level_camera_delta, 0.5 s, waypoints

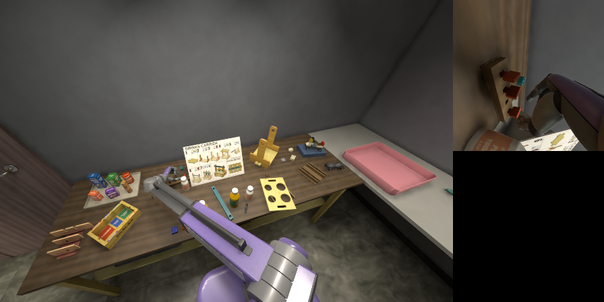R -328 828 660, 73 58 37, -44 -2 90, 18, tips 15 22 122, 15 73 123, 6 37 87, -9 31 79, -18 32 70. Base. Camera 897, 0 67 74, 100 0 0

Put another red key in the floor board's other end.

R518515509503501492501t500500500i500501500m500500499r500500499l501500500 B500500500
